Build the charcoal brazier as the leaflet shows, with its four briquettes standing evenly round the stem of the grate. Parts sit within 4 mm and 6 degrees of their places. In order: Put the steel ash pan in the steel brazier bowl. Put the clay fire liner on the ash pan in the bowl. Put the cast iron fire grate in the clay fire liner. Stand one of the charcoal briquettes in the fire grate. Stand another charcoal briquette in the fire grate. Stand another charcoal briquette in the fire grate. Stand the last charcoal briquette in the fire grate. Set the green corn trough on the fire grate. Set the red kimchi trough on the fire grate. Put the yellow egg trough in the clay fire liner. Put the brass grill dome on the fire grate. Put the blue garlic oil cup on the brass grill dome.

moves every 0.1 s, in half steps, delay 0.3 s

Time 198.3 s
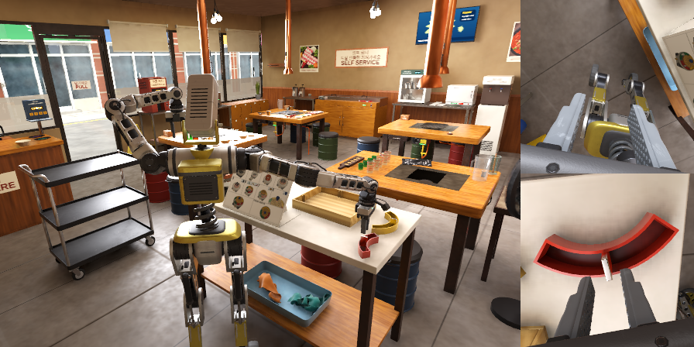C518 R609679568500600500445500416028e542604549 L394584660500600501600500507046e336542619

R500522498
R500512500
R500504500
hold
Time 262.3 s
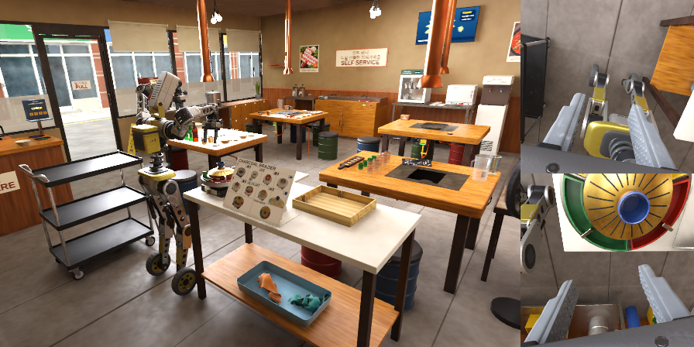C518 R416616755489597477589500455065e392565703 L345584875501600500574500433046e275542888

done
